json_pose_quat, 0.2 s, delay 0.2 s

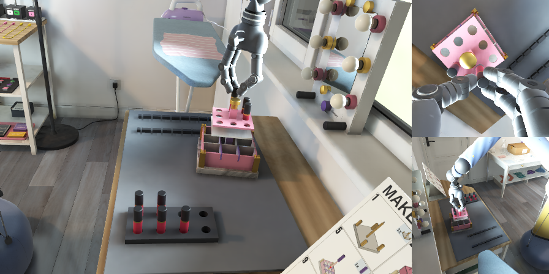R 568 -885 993, -3 6 -100, 6 100 6, 6, tips 0 -15 177, 15 14 179, -15 13 177. Base. Camera -219 -1343 1337, 71 49 -50, 61 -78 11
{"arm": {"position": [0.568, -0.885, 0.993], "rotation": [0.014, -0.028, -0.999, -0.031], "gripper": 0.006, "thumb": [0.000, -0.015, 0.177], "index": [0.015, 0.014, 0.179], "middle": [-0.015, 0.013, 0.177]}, "base": [0.000, 0.000, 0.000]}

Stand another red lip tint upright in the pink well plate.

{"arm": {"position": [0.567, -0.885, 0.973], "rotation": [0.016, -0.027, -0.999, -0.033], "gripper": 0.000, "thumb": [0.000, -0.008, 0.174], "index": [0.015, 0.006, 0.176], "middle": [-0.015, 0.010, 0.177]}}
